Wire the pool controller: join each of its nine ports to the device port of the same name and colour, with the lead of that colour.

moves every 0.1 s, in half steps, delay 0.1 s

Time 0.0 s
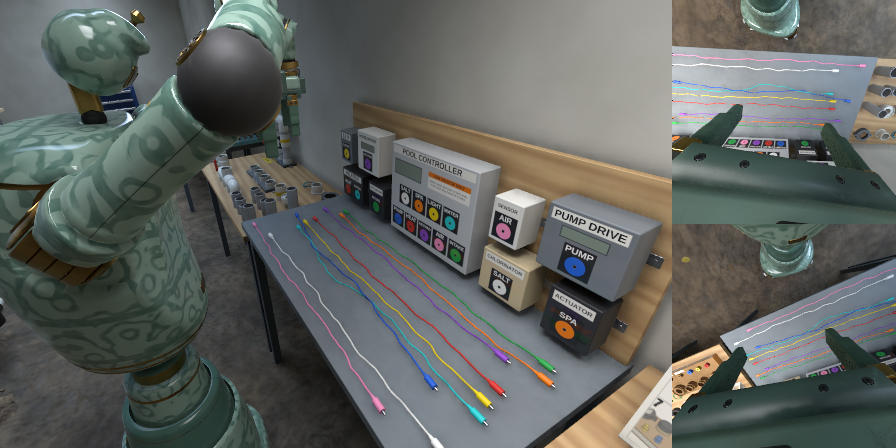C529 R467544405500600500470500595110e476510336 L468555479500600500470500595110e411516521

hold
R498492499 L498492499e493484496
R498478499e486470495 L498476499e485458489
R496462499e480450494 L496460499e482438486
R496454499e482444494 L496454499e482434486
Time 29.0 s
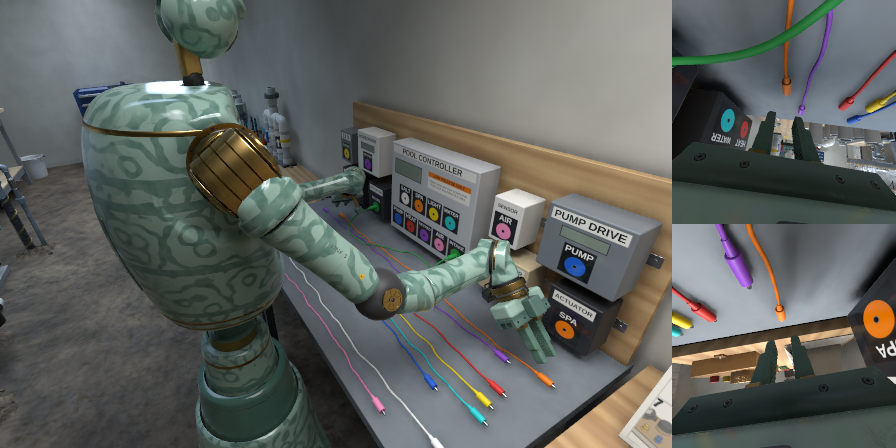C529 R600649371536571439586500551021e515602372 L498649563479571567404500470024e441609502

hold
hold
R500516500 L501516498502504500500
R500532498 L503534497502506500500
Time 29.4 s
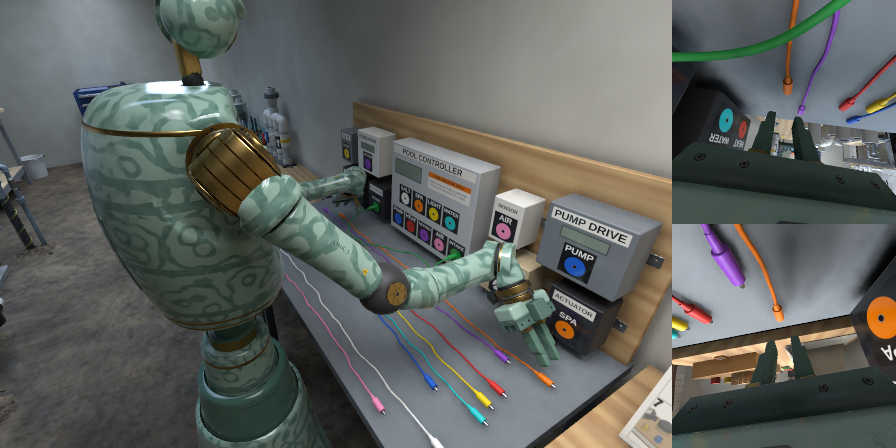C529 R600649370535571439587500550021e516601373 L498649563478571567405500469024e441608502

R497538497 L503540497500506500500
R498534499500498498500 L503534497500504500500
R498530499 L501528498
R500526500 L500524498500502500500
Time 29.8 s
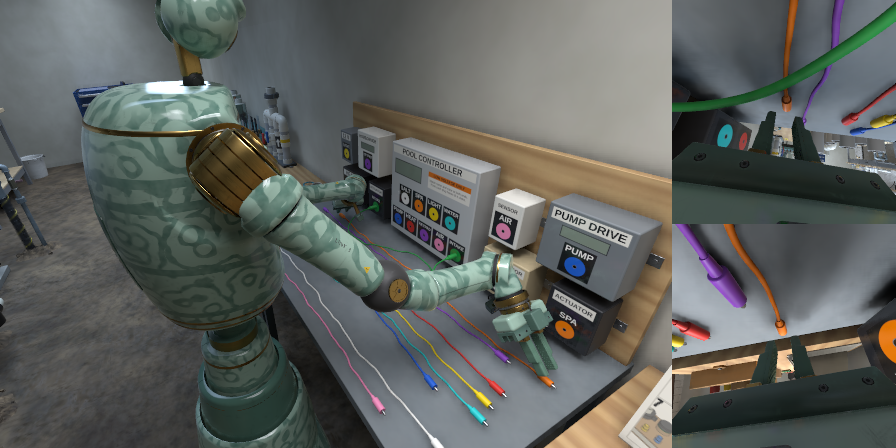C529 R600655369535571439586500550021e516600374 L499655563481571568404500473024e441608502

R500522500 L498522500
R500520500 L498522500
R498514500 L498514500
hold
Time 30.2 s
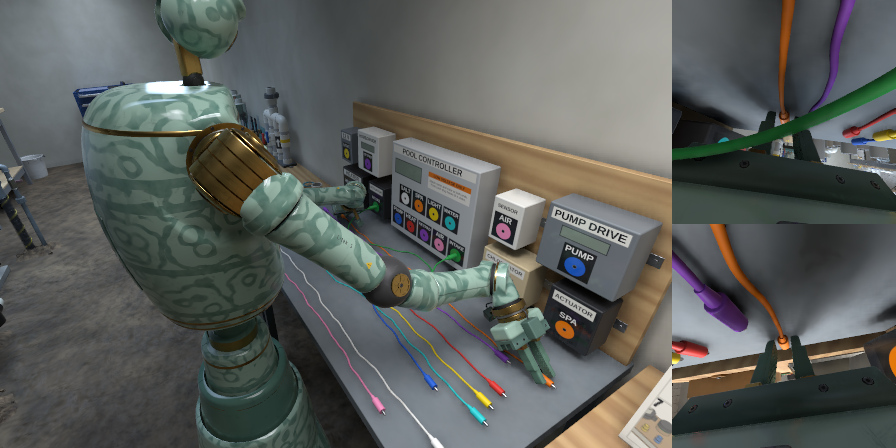C529 R600661369536570439586500551020e518599376 L499661563481570569404500474024e442608502

L500504498
R498506500500500502479 L500504498498500500476
hold
R498506500
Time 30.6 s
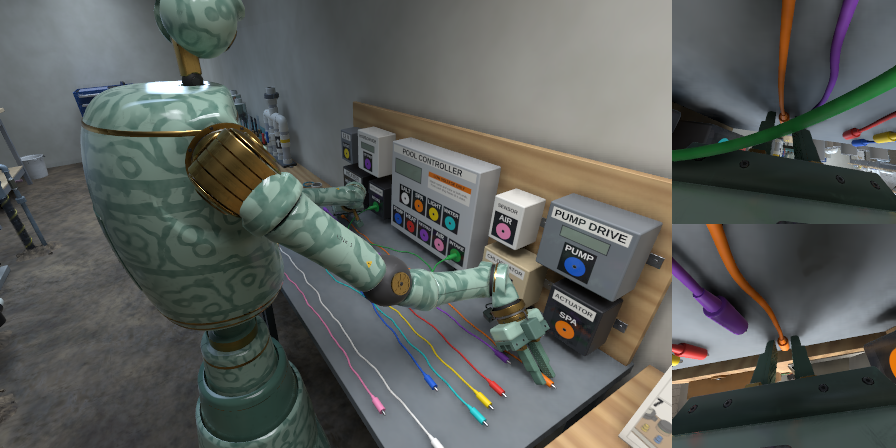C529 R600661369537570439586499551020e518599376 L499661563482570569404501474021e442608502

hold
R496502501500498502500 L497500497
R495486505500486502500 L502478489498508500500
R492466510502470501500 L505452478500518500500e464520496
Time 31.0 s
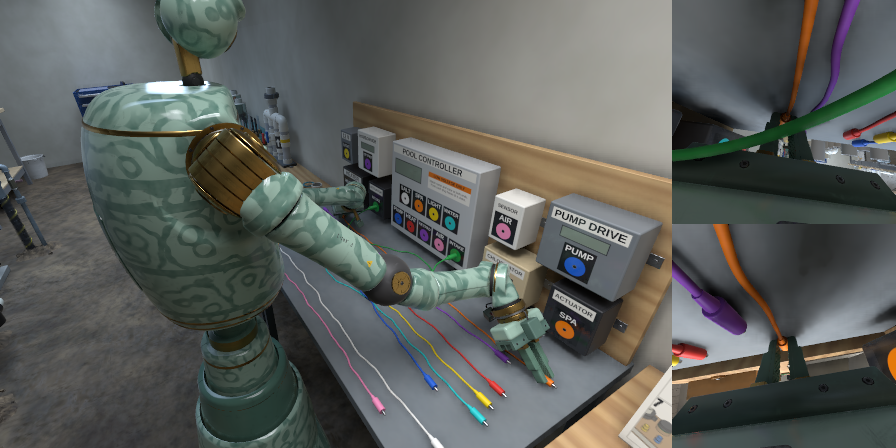C529 R601661370537570439586500551012e518599376 L499661562482570569403500474013e441608502

R488450509502464500500 L509432467500526500500e459522493
R485450508500462500500 L513432452500530500500e464520486
R489454505500462500500 L522440437500532500500e469518481
R488456501500462500500e474504426 L527448424500536500500
